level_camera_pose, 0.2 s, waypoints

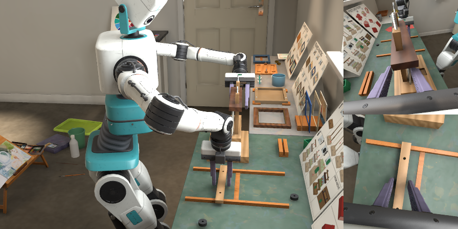R 143 769 1217, 4 97 22, 98 0 -19, 40. L 257 628 1579, -14 50 -85, -99 0 17, 50. Base. Camera 796, -2 38 92, 100 4 0
R536692554504597522598500481040 L564657645486550415401500517050 B500500500

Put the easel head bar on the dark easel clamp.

R536692554504597522598500481000
